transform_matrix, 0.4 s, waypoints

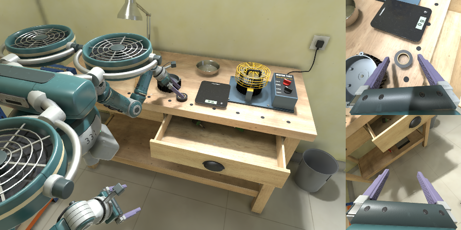R 273 -73 188, 18 67 -72, 78 -54 -32, 80. L 278 551 210, 57 30 -77, 47 -89 0, 80. Camera 526 -406 905, -22 72 -66, 96 29 0
right matrix: 0.605 0.777 0.175 0.273 0.502 -0.543 0.673 -0.073 0.618 -0.319 -0.719 0.188; gripper: 0.080
left matrix: 0.679 0.465 0.568 0.278 0.358 -0.885 0.297 0.551 0.641 0.001 -0.767 0.210; gripper: 0.080

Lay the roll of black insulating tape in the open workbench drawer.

left matrix: 0.679 0.465 0.569 0.288 0.351 -0.886 0.304 0.557 0.645 -0.007 -0.764 0.180
